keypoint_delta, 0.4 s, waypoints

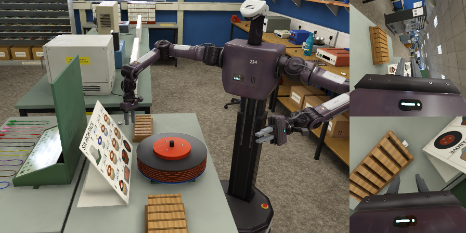R -240 755 1481, 2 99 -16, -53 -13 -84, 42. L 326 538 943, -85 7 -52, -19 -96 19, 16. Base. Camera 1680, 1 44 90, 100 -2 0

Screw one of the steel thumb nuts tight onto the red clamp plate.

R434540607473497537526508518 L500500500500499501500500501 B500500500
